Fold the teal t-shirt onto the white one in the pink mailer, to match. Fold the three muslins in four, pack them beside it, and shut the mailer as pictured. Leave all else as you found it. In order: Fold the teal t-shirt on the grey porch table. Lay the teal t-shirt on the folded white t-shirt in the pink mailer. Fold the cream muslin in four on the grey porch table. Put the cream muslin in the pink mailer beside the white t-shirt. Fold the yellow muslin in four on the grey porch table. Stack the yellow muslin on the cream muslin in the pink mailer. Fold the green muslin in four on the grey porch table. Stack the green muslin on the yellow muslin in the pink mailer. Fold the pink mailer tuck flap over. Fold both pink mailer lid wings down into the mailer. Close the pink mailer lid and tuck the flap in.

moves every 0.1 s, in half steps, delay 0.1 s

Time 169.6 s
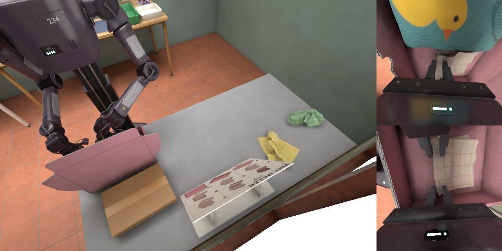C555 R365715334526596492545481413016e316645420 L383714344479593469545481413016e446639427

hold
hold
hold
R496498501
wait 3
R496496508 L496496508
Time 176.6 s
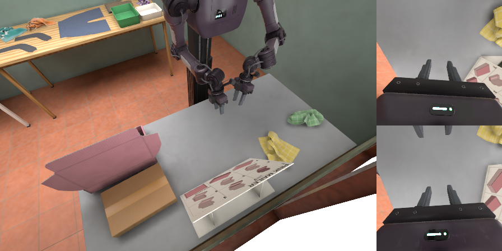C555 R540686399517598489546482413040e485645480 L566686412485595473546483413040e621637488

B503522501
B502516500
B501511500
B501506500
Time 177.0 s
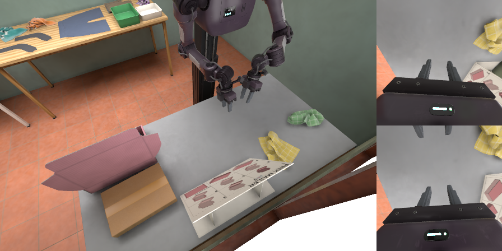C555 R550686402517598489546482413040e495645484 L576686416485595473547483413040e631637492

hold
hold
hold
B506500500
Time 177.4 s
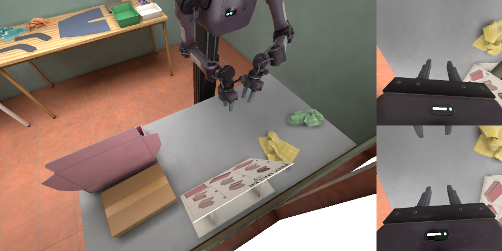C555 R551686402517598489546482413040e496645484 L577686416485595473547483413040e632637492

B518501500
B531501501
B539500501
B541500501
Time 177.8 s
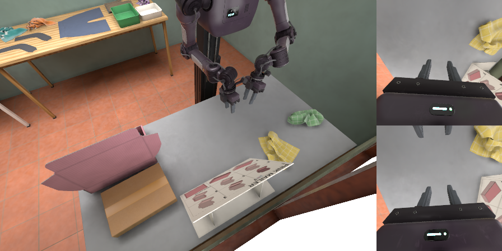C555 R554686397518598489546482413040e500645478 L580685411485595472547482413040e636637486

B538500501
B530500501
B518500501
hold
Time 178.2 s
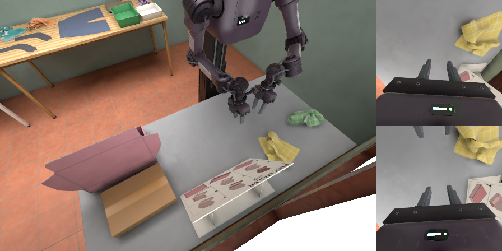C555 R563687381517598490547483413040e508645463 L589686395485595473547483413040e643637471

hold
hold
hold
hold
